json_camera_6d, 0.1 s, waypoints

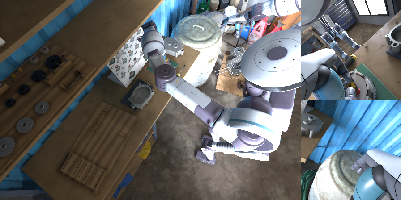R 613 -531 1368, 6 43 90, -68 -64 35, 119, tips 21 -14 152, 30 130 154, 6 130 155. L 70 -304 1352, 6 43 90, -67 -65 36, 6, tips 25 -39 133, 26 -76 135, 9 -55 84. Base. Camera 1185, -5 -43 -90
{"right": {"position": [0.613, -0.531, 1.368], "rotation": [-0.729, 0.634, -0.258, -0.683, -0.641, 0.351], "gripper": 0.119, "thumb": [0.021, -0.014, 0.152], "index": [0.030, 0.130, 0.154], "middle": [0.006, 0.130, 0.155]}, "left": {"position": [0.070, -0.304, 1.352], "rotation": [-0.742, 0.622, -0.251, -0.668, -0.651, 0.360], "gripper": 0.006, "thumb": [0.025, -0.039, 0.133], "index": [0.026, -0.076, 0.135], "middle": [0.009, -0.055, 0.084]}, "base": [0.000, 0.000, 0.000]}

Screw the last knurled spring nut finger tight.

{"right": {"position": [0.613, -0.531, 1.368], "rotation": [-0.729, 0.634, -0.258, -0.683, -0.641, 0.351], "gripper": 0.119, "thumb": [0.021, -0.014, 0.152], "index": [0.030, 0.130, 0.154], "middle": [0.006, 0.130, 0.155]}, "left": {"position": [0.070, -0.305, 1.350], "rotation": [-0.654, 0.697, -0.293, -0.754, -0.570, 0.326], "gripper": 0.006, "thumb": [0.025, -0.039, 0.133], "index": [0.026, -0.078, 0.135], "middle": [0.009, -0.055, 0.084]}, "base": [0.000, -0.001, 0.001]}
